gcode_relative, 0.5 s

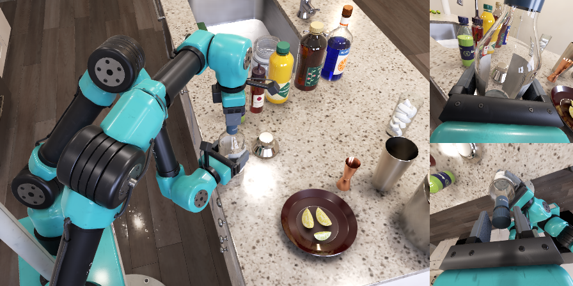R 564 62 295, 1 1 -100, -28 -96 -1, 44. L 568 65 137, 87 50 1, 50 -87 1, 78. Camera 302 -551 989, 21 60 -77, 93 -37 -4

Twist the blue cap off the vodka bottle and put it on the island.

T1 G91 G1 X-0.3 Y0.3 Z-0.1 A0.0 B0.0 C0.2 S0.2
T2 G91 G1 X0.0 Y0.0 Z0.0 A0.0 B0.0 C0.0 S67.9
